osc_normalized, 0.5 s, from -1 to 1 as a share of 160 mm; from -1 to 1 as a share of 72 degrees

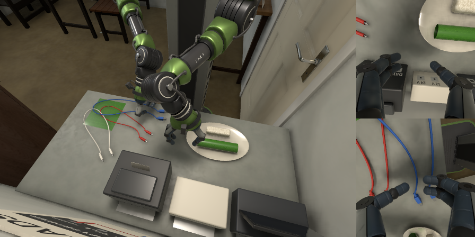R 342 -38 34, 0 0 -100, -100 6 0, 24, tips 0 -20 130, 12 21 131, -12 21 131. L 456 177 111, 9 2 -100, -19 98 0, 57, tips 0 38 145, 12 -37 147, -12 -37 147. Base. Camera 701 258 635, -51 -21 -83, -39 92 0

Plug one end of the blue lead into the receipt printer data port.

[-0.003, -0.017, -0.151, -0.001, 0.002, 0.011, 0.75, 0.000, 0.020, -0.007, 0.000, -0.010, -0.009, 0.000, -0.010, -0.009, 0.000, 0.000, 0.000, 0.000, 0.000, 0.000, 0.09, 0.000, 0.000, 0.000, 0.000, 0.000, 0.000, 0.000, 0.000, 0.000, 0.000, 0.000, 0.000]
